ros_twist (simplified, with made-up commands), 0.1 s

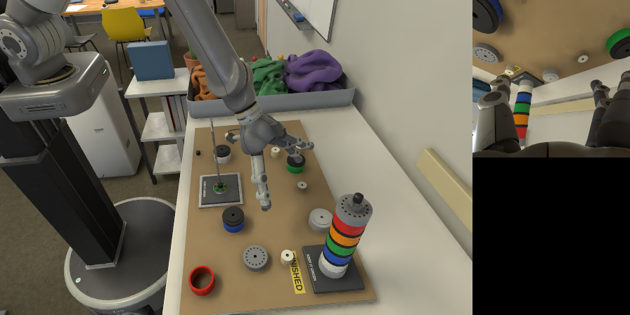R 659 -300 127, 40 -30 -86, 63 77 2, 152, tips 0 -92 176, 30 125 157, 0 91 178, -30 122 159. Base. Camera 520 -766 626, 4 75 -67, 99 -10 -5

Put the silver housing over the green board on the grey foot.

twist: {linear: {x: 0.025, y: -0.022, z: -0.019}, angular: {x: 0.00, y: 0.00, z: 0.04}}
gripper: {position: 0.137}
thumb: {thumb_x: 0.000, thumb_y: 0.029, thumb_z: 0.003}
index: {index_x: 0.000, index_y: 0.000, index_z: 0.000}
middle: {middle_x: 0.000, middle_y: -0.017, middle_z: 0.005}
ring: {ring_x: 0.000, ring_y: 0.000, ring_z: 0.000}
cmd_vel: {linear: {x: 0.000, y: 0.000}, angular: {z: 0.00}}
